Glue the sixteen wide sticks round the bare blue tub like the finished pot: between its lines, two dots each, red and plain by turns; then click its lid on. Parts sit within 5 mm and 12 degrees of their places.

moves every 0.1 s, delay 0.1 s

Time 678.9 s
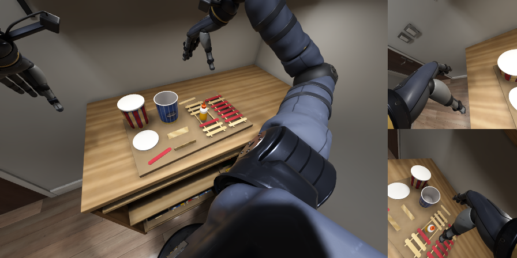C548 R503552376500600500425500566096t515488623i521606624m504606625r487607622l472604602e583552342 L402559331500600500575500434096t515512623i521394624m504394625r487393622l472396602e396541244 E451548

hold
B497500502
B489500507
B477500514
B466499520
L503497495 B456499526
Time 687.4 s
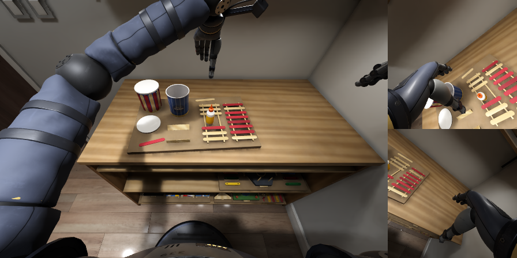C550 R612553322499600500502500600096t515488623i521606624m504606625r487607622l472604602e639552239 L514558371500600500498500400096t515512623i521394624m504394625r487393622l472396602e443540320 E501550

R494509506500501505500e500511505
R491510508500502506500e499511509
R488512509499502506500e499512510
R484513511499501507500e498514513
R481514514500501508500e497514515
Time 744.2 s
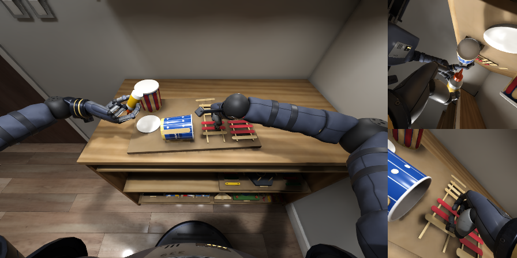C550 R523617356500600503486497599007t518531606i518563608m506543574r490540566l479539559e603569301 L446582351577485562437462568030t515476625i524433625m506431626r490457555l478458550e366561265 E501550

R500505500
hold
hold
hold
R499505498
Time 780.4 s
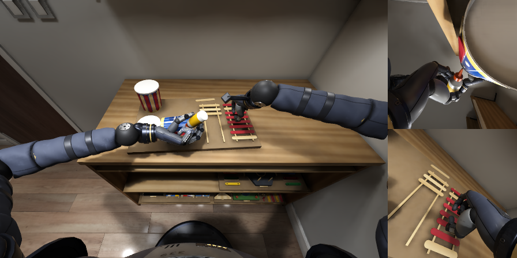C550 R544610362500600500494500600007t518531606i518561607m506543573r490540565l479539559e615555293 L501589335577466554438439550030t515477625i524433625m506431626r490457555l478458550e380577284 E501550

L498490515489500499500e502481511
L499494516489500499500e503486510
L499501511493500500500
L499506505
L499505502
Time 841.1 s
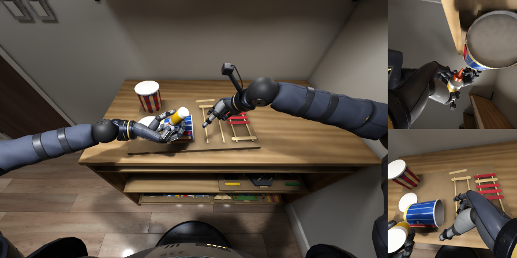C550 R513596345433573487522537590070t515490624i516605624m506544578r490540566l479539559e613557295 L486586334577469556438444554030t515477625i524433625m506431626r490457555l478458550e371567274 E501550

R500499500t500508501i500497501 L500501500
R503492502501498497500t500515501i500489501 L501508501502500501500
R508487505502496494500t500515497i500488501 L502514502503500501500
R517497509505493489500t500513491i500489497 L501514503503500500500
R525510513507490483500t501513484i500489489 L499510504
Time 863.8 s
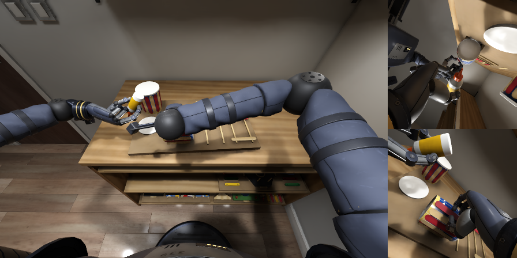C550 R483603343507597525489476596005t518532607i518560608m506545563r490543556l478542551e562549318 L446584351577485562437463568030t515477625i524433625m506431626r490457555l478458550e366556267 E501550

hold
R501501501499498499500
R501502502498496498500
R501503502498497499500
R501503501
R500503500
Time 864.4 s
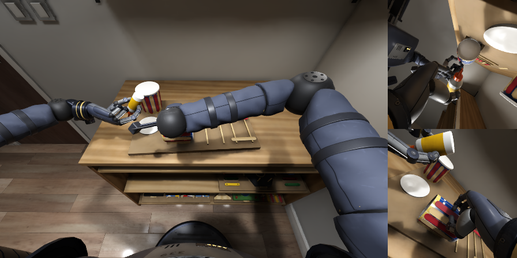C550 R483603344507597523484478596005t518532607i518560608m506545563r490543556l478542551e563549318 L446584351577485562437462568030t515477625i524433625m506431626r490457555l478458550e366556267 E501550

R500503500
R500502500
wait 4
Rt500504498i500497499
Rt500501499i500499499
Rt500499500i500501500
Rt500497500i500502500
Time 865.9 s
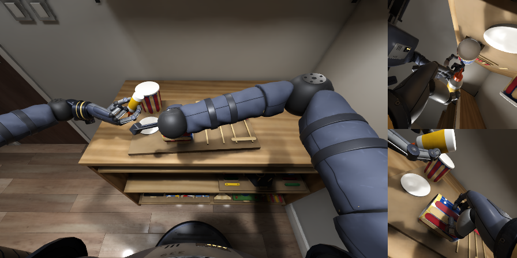C550 R483605344507597523484478596011t518528607i518564608m506545563r490543556l478542551e563549318 L446584351577485562437463568030t515477625i524433625m506431626r490457555l478458550e366556267 E501550

R500498499t500501500m500499507r500499504l500499504
R501494498m500500505r500499503l500499503
R506485497499499500500m500500503r500500502l500500502
R515480498497499500500m500500503r500499506l501499505
R533483503495498502500t500503499i500497499m500500501r500499504l501499503e539488492
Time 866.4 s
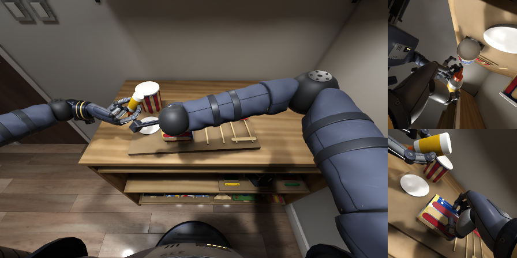C550 R485600343507597522484479596010t518529607i518565608m506543572r490541562l478540556e565548317 L446584351577485562437463568030t515477625i524433625m506431626r490457555l478458550e367556267 E501550

R546492509493497503500t500502500i500498500m500500502r500499503l500500502 Le500500500
R544500523493497502500t500502499i500498499m500500501
R534507537494498502500t500499500i499500500
R522514547496499501500t500501499i500498499m500500499r500500499
R514515551498499501500t500503499i501496499m500500497r500500497l501500497
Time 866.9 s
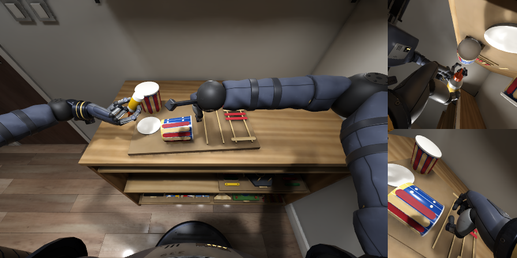C550 R504600355502599511480489597008t518531606i518563607m506543574r490540566l478539559e586546312 L446584351577485562437462568030t515477625i524433625m506431626r490457555l478458550e366556267 E501550

R511516551498499501500t500500501i500500501m500500501r500501500l501500500
R512516552498499501500m500500502r500500501e492510504
R512516552498499501500l500500502e486508506
R511516552498499501500e483509506
R510516551e477512508
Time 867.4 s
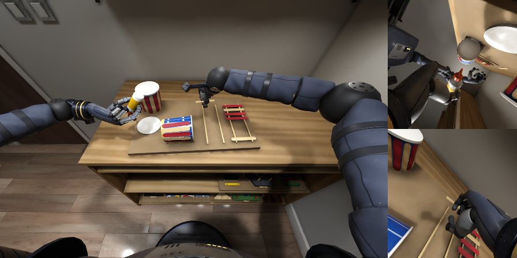C550 R511608383501600506478494597007t518531607i518563608m506543575r490540566l479539559e585551313 L446584351577485563437462568030t515477625i524433625m506431626r490457555l478458550e366556267 E501550

R510517551499500501500e470513509
R509521547498499501500
R508525541
R504528526500500500500
R501526511
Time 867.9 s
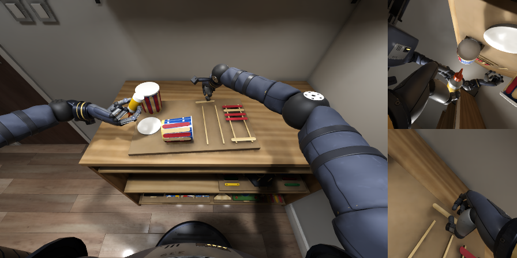C550 R516620408499600502477498597007t518531607i518563608m506543575r490540566l479539560e569561316 L446585351577485563437463568030t515477625i524433625m506431626r490457555l478458550e366556267 E501550

R499516502
hold
hold
hold
R500500500
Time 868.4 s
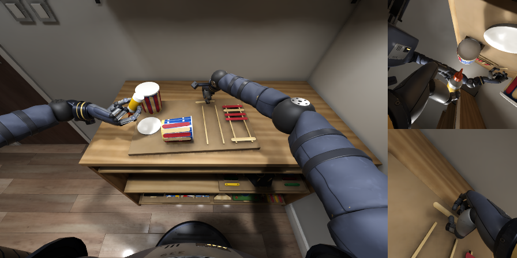C550 R516626409500600503477497597007t518531607i518563608m506543575r490540566l479539560e564565317 L446585351577485562437462568030t515477625i524433625m506431626r490457555l478458550e366556267 E501550

hold
hold
R499505499e501507500 Le499506498
R499510499e499510500
R499509499e498505501
R499503500e498501500
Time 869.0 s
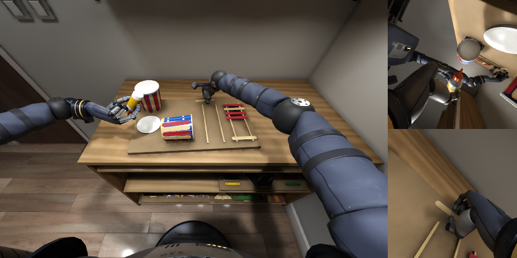C550 R516627409500600503477497597007t518531607i518563608m506543575r490540566l479539560e564566316 L446583351577485563437463568030t515477625i524433625m506431626r490457555l478458550e366556267 E501550

hold
hold
R500501500
Rt500505500i501495500
hold
Ri501495500
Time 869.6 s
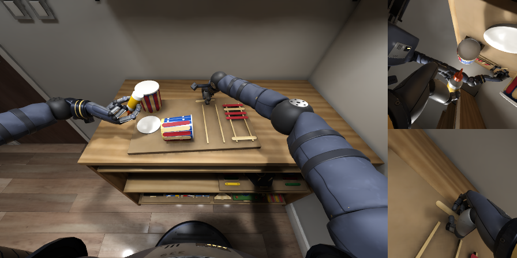C550 R516628409500600503477497597004t518533607i518561608m506543575r490540566l479539560e563566316 L446583351577485562437462568030t515477625i524433625m506431626r490457555l478458550e366555267 E501550

Rt500500499i500498499
Rt500502497i500496497m500500498r500501498l500500498
Rt500504497i500495497m500500497r500500497
R501494499m500500497l501500497
R501481497t500505498i501495498m500500497r500500497
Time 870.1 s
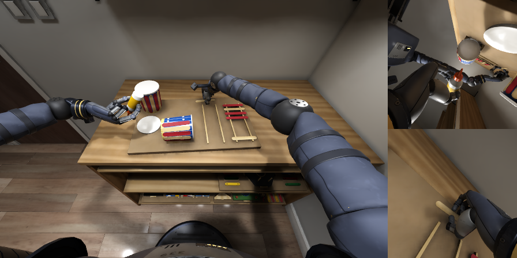C550 R516628409500600503477497597004t518532606i518560608m506543573r490540564l479539558e563566316 L446583351577485562437463568030t515477625i524433625m506431626r490457555l478458550e366555267 E501550

R501470489m500500497r500500497l501500498
R502467475499500500500m500500497r500500497l500500498
R503467465498501499500e536477495
R503468460m500500497r500500497l500500498e535476493
R503470458498501499500e531478492
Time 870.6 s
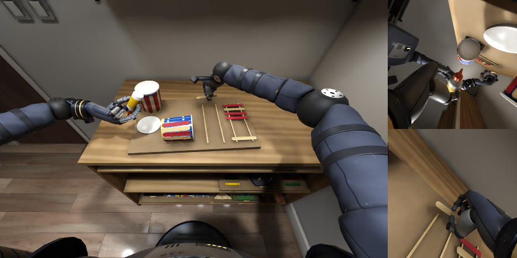C550 R517612397501600502478498598004t517532607i518560608m507543568r491540560l479539555e576558315 L446583351577485562437462568030t515477625i524433625m506431626r490457555l478458550e366556267 E501550

R503471458m500500497r499501498l500501498e527482491
R501471458498501499500e524481490
R499473457497502499500m500501498l500501498e517482492
R492477456497502498500m500501498r500501499e509484495
R482484456497502498500e497485500
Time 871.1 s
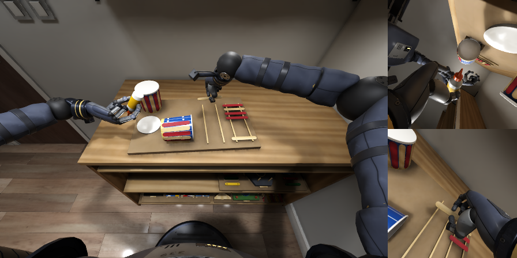C550 R517596374502600499481501598005t517532607i518560608m507544564r490541557l478541552e591547310 L446583351577485562437463568030t515477625i524433625m506431626r490457555l478458550e366555267 E501550

R474491458496502498500
R468497460496503498500m500501499r500502499l500501500
R463500465496503497500
R459504471496503497500
R456506480496503498500
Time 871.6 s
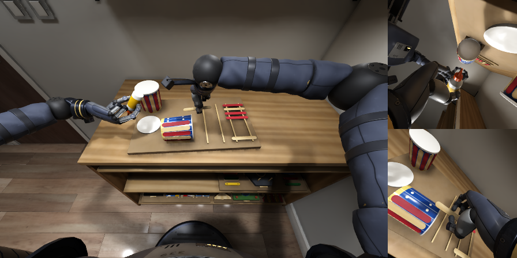C550 R501593353507600493486507599005t517532607i518560608m507545562r490543556l478542551e583541313 L446583351577485562437462568030t515477625i524433625m506431626r490457555l478458550e366555267 E501550

R453508490496502498500e451499510
R460511496497501498500
R476515498499501499500
R491514498
R499507499
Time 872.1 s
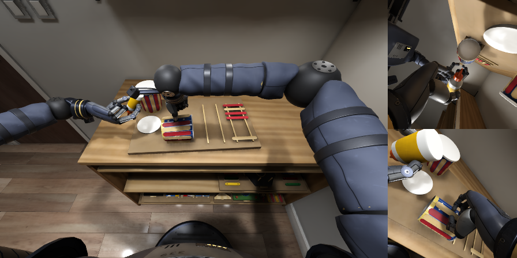C550 R483600348510599488490513599005t517532607i518560608m507545562r490543556l478542551e562543317 L446583351577485562437463568030t515477625i524433625m506431626r490457555l478458550e367555267 E501550

hold
R500500500
hold
hold
hold
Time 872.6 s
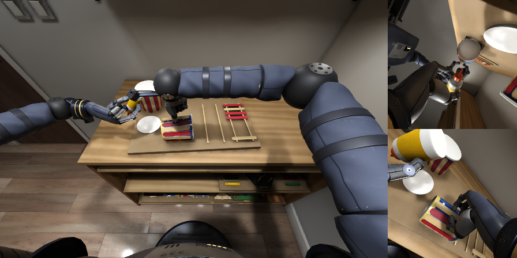C550 R482601348509599489490512599005t517532607i518560608m507545562r490543556l478542551e561544318 L446583351577485562437463568030t515477625i524433625m506431626r490457555l478458550e366555267 E501550

hold
hold
R500503499
R500506499501499499500
R500506500
R500504500
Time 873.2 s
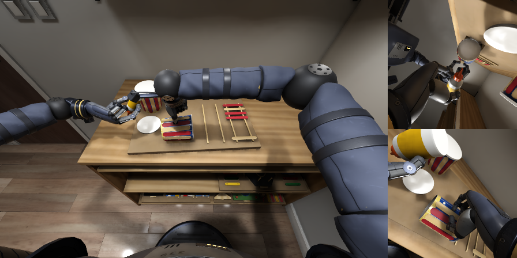C550 R482602348510599489489512599005t517532607i518560608m507545562r490543556l478542551e561544318 L446583351577485562437463568030t515477625i524433625m506431626r490457555l478458550e366555267 E501550

hold
hold
hold
hold
R501502499
Rt501504498i501496498
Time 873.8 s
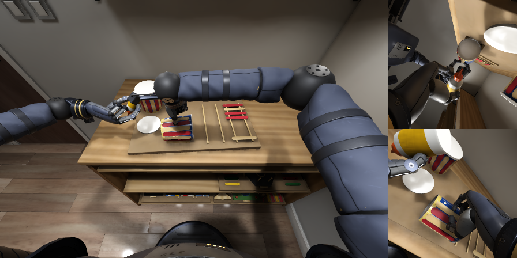C550 R482603348510599490489512599005t517532607i518560608m507545562r490543556l478542551e561545318 L446583351577485562437462568030t515477625i524433625m506431626r490457555l478458550e366555267 E501550

Rt500501499i500499499
Rt500499500i500501500
Rt500497500i500502500
Rt500496501i500504501
Rt500496502i499504501
Rt500497501i499503501
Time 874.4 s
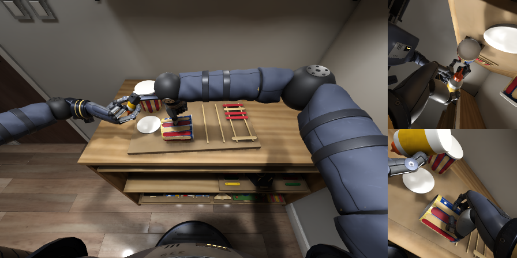C550 R482603348510599490489512599007t518531606i518561607m507545562r490543556l478542551e561545318 L446583351577485562437463568030t515477625i524433625m506431626r490457555l478458550e366555267 E501550

Ri499503501
R500500500t500497500
R500498500t500497500
R501493500t499500500
R504485501t500501500m500499502r500499501l500499501
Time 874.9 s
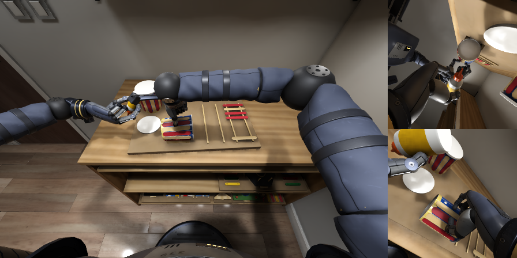C550 R482603348510599489489512599013t518527606i517565608m507545562r490543556l478542551e561545318 L446583351577485562437463568030t515477625i524433625m506431626r490457555l478458550e366555267 E501550

R512480502501500501500t500504500i500498499m500498512r500497510l501497509
R529484502503500502500t500502499i500496498l501498508
R545491502504499503500t500502500i500498499e550494491
R551498505504499504500t500501499i500498499l500500501e555498487
R551504509503499503500t500501500i500500501
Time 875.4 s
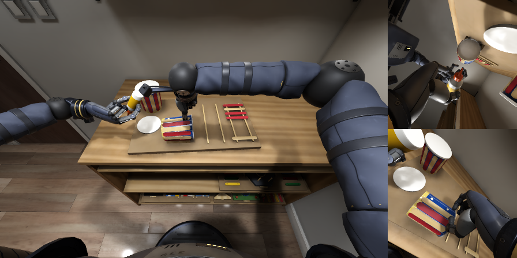C550 R491596349508599492488508599008t517530606i518563607m507543573r490540565l479539559e574541315 L446583351577485562437463568030t515477625i524433625m506431626r490457555l478458550e367555267 E501550

R548510514502500502500i500498500
R545514519502500501500i500500501
R544516521502500501500i500501500
R544516520502499501500i500501500e531508482
R545515520502499501500
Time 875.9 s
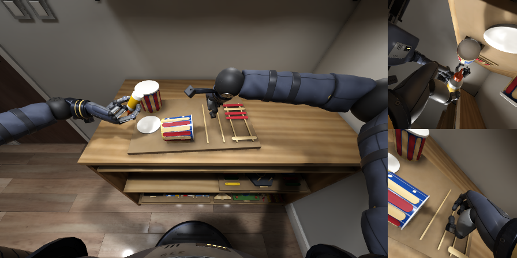C550 R517600356504600498487503599007t517531606i518562608m507543574r490540566l479539559e598547307 L446583351577485562437463568030t515477625i524433625m506431626r490457555l478458550e366555267 E501550

R545516520502500501500
R544516521501500501500
R543517521502500501500
R540522518502500502500e515509486
R534527515
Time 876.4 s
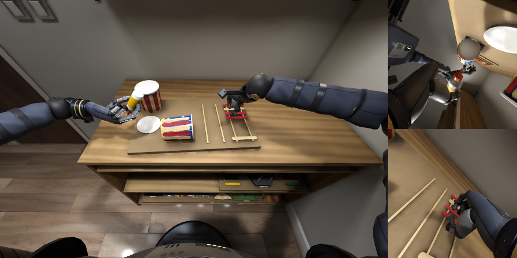C550 R543610369501600501486499599007t517531606i518563608m507543574r490540566l479539559e612552297 L446583351577485562437462568030t515477625i524433625m506431626r490457555l478458550e366555267 E501550

R520527509
R507524503501500500500
R501513500
hold
hold
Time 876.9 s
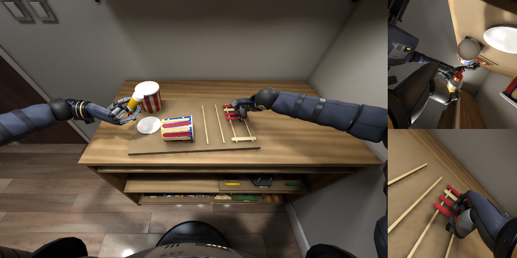C550 R553623373500600503486498599007t517531606i518563608m507543574r490540566l479539559e615558293 L446584351577485562437463568030t515477625i524433625m506431626r490457555l478458550e366556267 E501550

R500499500
hold
hold
hold
R500505500e500506500 Le499506498
R500509501
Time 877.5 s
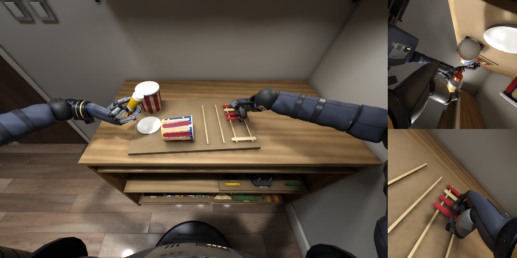C550 R553623373500600503486497599007t517531606i518563608m507543574r490540566l479539559e615558293 L446584351577485562437462568030t515477625i524433625m506431626r490457555l478458550e366555267 E501550

R500508501
R499504501
hold
R500500499
Rt500504500i500496500
Ri500495500
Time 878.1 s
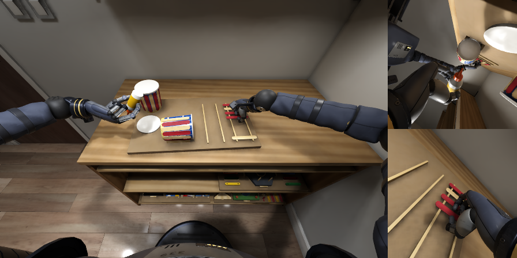C550 R553625374500600503486497599007t517531606i518563608m507543574r490540566l479539559e614559294 L446582351577485562437462568030t515477625i524433625m506431626r490457555l478458550e366555266 E501550

R500500500t500504500i500495500
Ri500495500
Ri501495500
Rt500502500i501495499
Rt500502500i501495499
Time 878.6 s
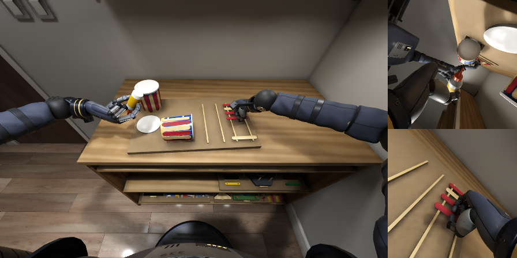C550 R553624374500600503486497599000t517536606i519556608m507543574r490540566l479539559e614559294 L446582351577485562437462568030t515477625i524433625m506431626r490457555l478458550e366555267 E501550

Rt500503501
Rt500503500i500498500
Rt500504500i499500500
Rt500504500
Rt500501499i500498499
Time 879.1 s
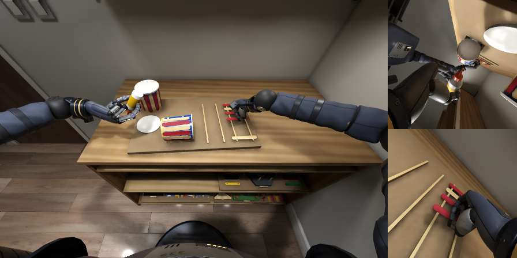C550 R553624374500600503486497599000t517540607i519552608m507543574r490540566l479539559e614559294 L446582351577485562437462568030t515477625i524433625m506431626r490457555l478458550e366555267 E501550

R500498500t501502498i501495498m500500498r500501498l500500499
R499487499499500500500t501503497i501494497m500500497r500500497l501500497
R495474498m500500497r500500497
R484465493497500499500t501504498m500500497r500500497l501501497
R473463487495500499500m500500497r500500497
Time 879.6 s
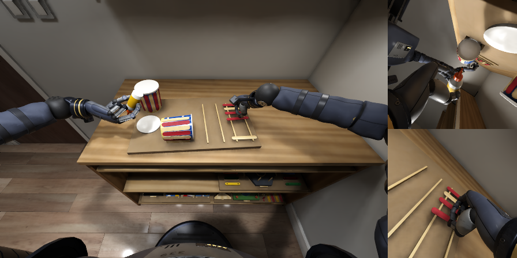C550 R551617373500600501486499599000t517540606i519550607m507543571r490540563l479539556e614556294 L446582351577485562437462568030t515477625i524433625m506431626r490457555l478458550e366555266 E501550

R466463484494500498500m500500497r500500497l500500498
R464465483493501498500m500500497r500500497l500500498e481477516
R462467484493501498500m500500497l500500498
R460470484492501498500t500503499i500498499m500500497r500501498l500501498
R456478485490501498500t500502499m500501498l500501499
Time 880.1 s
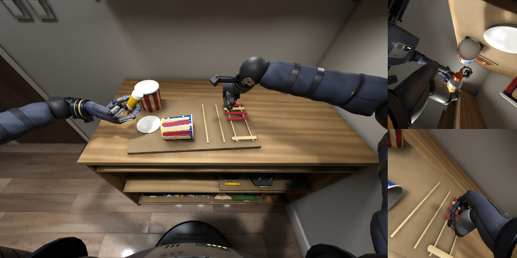C550 R532598364503599490487511599000t518540606i519550607m507544566r490540558l479540553e605546302 L446582351577485562437462568030t515477625i524433625m506431626r490457555l478458550e366555267 E501550

R452487486489501498500i500499499m500501500r499502500l500501501
R450495487488501497500m500500502r499501502l500500502e452491522
R449500489488501497500t501501499e447492520
R448503492488501497500m499500502
R448505494488501497500t500501499r500500501
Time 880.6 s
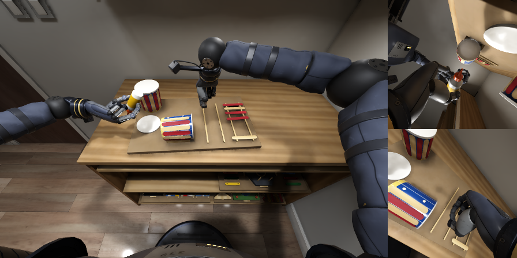C550 R506593356508595469490532594000t518539606i519551607m507544567r490542560l478541554e582540313 L446582351577485562437463568030t515477625i524433625m506431626r490457555l478458550e366555266 E501550

R448509498489501497500m500500501
R452512501490501498500
R466515499493500499500
R483516496497500500500
R495511496
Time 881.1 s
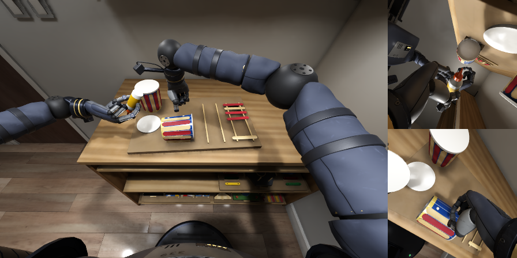C550 R483598354511587452493549587000t517539606i519551607m507544568r490542560l478541554e552544317 L446582351577485563437463568030t515477625i524433625m506431626r490457555l478458550e367555266 E501550

hold
R501500499500500500500
hold
R500500500t500502499
hold
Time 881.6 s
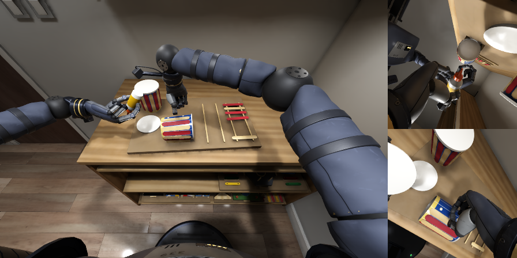C550 R482601353511587452493549587000t517539606i519551607m507544568r490542560l478541554e550546318 L446582351577485562437463568030t515477625i524433625m506431626r490457555l478458550e366555266 E501550

hold
hold
R509493502502500500500l501500501e510493500
R520487504504499501500t501499500i500502500m500500502r500499502e523488500
R535491508507499502500t500495501i499507501m500501503r500498503l500500502e539491499
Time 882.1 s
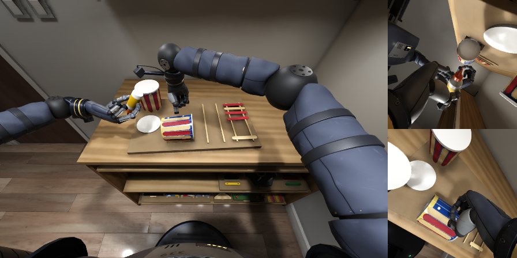C550 R485599354511588453493547588000t517539606i519551607m507544568r490542560l479541555e552545318 L446582351577485562437463568030t515477625i524433625m506431626r490457555l478458550e367555266 E501550

R546499510510498503500t500492501i498511501m499501504r500498504e553499496
R552503511511498503500i499509500l500500502e558501492
R552503511510498503500t500496500m500500502r500500502e556502488
R551503511510497503500m500500502l500500502e552501485
R551503511511497503500r500501501
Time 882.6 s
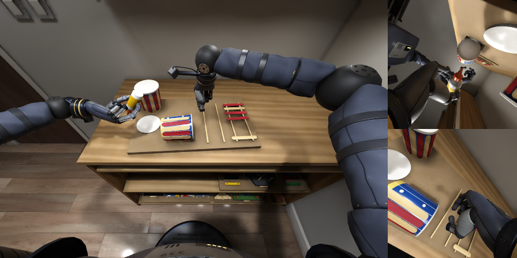C550 R509599360507595471487530595007t517531606i518563608m506545572r490539565l478540557e578543314 L446582351577485562437463568030t515477625i524433625m506431626r490457555l478458550e366555266 E501550

R552503511511498503500m500499501l500499501
R552504511510498503500m500499501
R552504511510498503500
R551504511511498503500l501499501e541507470
R550507511511498503500
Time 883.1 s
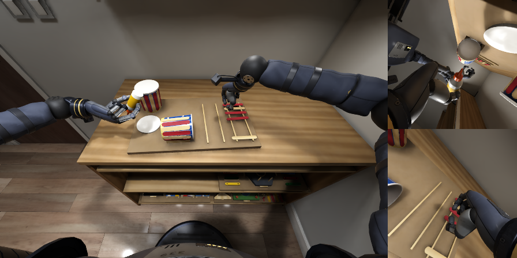C550 R538601367503600491482509598007t517531606i518563608m506544574r490540566l478540559e605547302 L446582351577485562437463568030t515477625i524433625m506431626r490457555l478458550e366555266 E501550

R546513510510498502500
R529529506506499501500
R511542502
R502540501
R499529500e498511501
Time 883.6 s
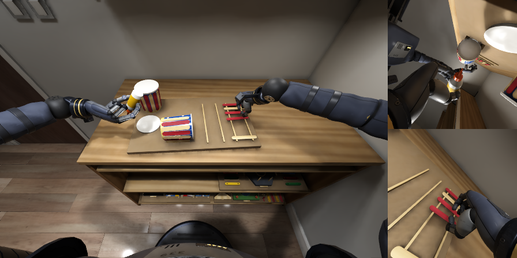C550 R553615371500600502480498598007t517531606i518563608m506543574r490540566l479539560e617555291 L446582351577485562437462568030t515477625i524433625m506431626r490457555l478458550e366555266 E501550

R499515499e499502501
hold
hold
hold
hold
hold
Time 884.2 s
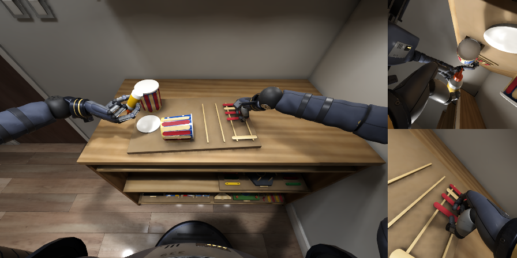C550 R553621371500600502480498598007t517531606i518563608m506543574r490540566l479539560e616557292 L446582351577485562437462568030t515477625i524433625m506431626r490457555l478458550e366555266 E501550

hold
R500505501500499501500
R499510501
R500510500
R500505500
hold
